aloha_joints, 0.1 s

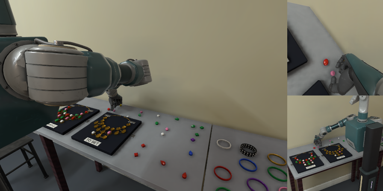R joints 78 1 -109 66 59 -50 61, 587 160 14, -13 -5 -99, 92 37 -14, 17, tips 17 24 106, 17 69 107, 6 43 74, -10 40 66, -22 39 60. Torso joints 721. Base. Camera -107 -435 491, 82 43 -39, 45 -89 -3
[1.363, 0.011, -1.902, 1.160, 1.024, -0.881, 1.070, 0.18, 0.017, 0.024, 0.106, 0.017, 0.069, 0.107, 0.006, 0.043, 0.074, -0.010, 0.040, 0.066, -0.022, 0.039, 0.060, 0.721, 0.000, 0.000, 0.000]

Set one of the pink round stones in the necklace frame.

[1.337, -0.013, -1.901, 1.140, 0.967, -0.938, 1.219, 0.13, 0.018, 0.028, 0.106, 0.018, 0.064, 0.107, 0.006, 0.043, 0.074, -0.010, 0.040, 0.066, -0.022, 0.039, 0.060, 0.721, 0.000, 0.000, 0.000]
